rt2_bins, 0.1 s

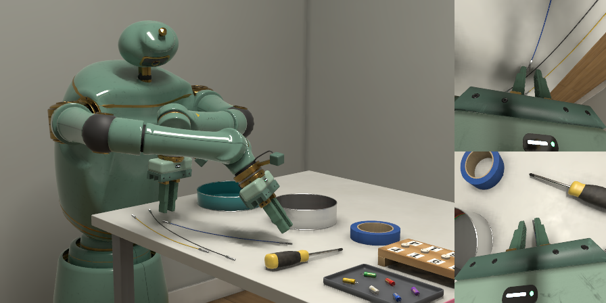R 777 -134 43, 53 25 -81, 39 -92 -3, 19. L 462 -193 42, -7 -6 -100, 7 -100 6, 18. Camera 1760 -1430 524, -65 73 -19, 75 66 -1

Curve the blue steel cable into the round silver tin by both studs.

0 128 128 125 127 129 127 212 128 128 125 128 128 127 221
